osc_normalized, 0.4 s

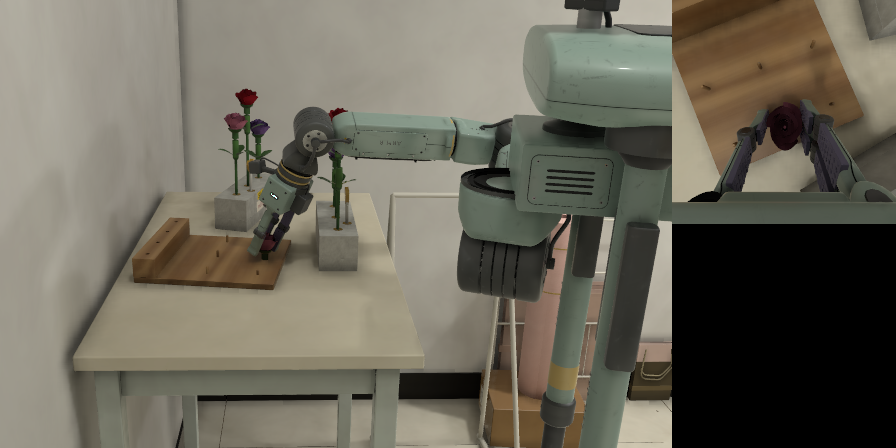R 644 -316 47, 41 -13 -90, -31 -95 0, 39. Base. Camera 306 953 531, 15 -93 -32, -99 -16 2

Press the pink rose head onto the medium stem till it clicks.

[0.000, 0.002, 0.075, 0.000, 0.000, 0.000, 0.47, 0.000, 0.000, 0.000]
